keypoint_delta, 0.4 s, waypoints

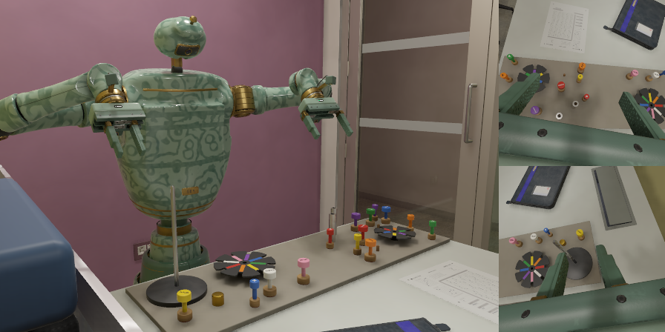R -259 124 897, 42 71 -57, -80 -1 -61, 40. L 241 124 1213, 34 71 -62, -88 1 -47, 110. Base. Camera 458, 0 18 98, 100 1 0

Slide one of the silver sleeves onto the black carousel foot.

R500500499 L500500499 B529431535
